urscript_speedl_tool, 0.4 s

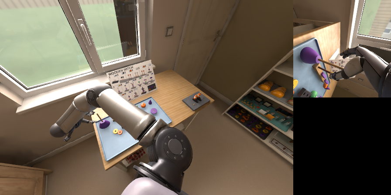R -346 568 326, 60 72 35, -51 0 86, 63, tips 13 1 105, 20 76 106, 5 77 105, -8 34 55. Base. Head -61 49. Camera 719, 0 75 66, 100 0 0

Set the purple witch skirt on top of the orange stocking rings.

speedl(in_tool([0.086, 0.001, 0.089, 0.01, -0.01, 0.00]), a=5)
rq_move(57)
set_thumb([0.000, 0.000, 0.000])
set_index([0.000, 0.000, 0.000])
set_middle([0.000, 0.000, 0.000])
set_ring([0.000, 0.000, 0.000])
set_base([0.000, 0.000, 0.000])
set_head([0.00, 0.00])
